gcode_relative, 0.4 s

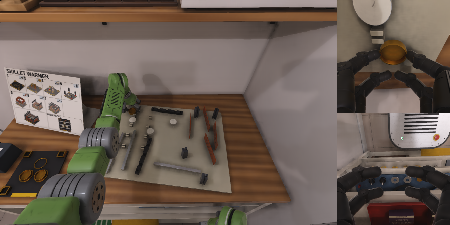R 173 -191 767, 0 0 -100, 0 100 0, 34, tips 19 -25 130, 18 25 131, -18 25 131, -18 -25 130. L 742 212 912, 29 -4 -96, 13 99 0, 39, tips 18 26 147, 18 -29 146, -18 -11 142, -18 9 142. Base. Head 0 49. Camera 110 0 1591, 66 0 -75, 0 -100 0

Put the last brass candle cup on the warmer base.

T2 G91 G1 X-31.2 Y36.6 Z63.4 A-0.1 B0.6 C2.5 S24.1
T2 M100 (thumb) 0.0 3.5 0.9
T2 M100 (index) 0.0 -5.9 1.7
T2 M100 (middle) 0.0 -5.5 2.2
T2 M100 (ring) 0.0 6.4 2.2
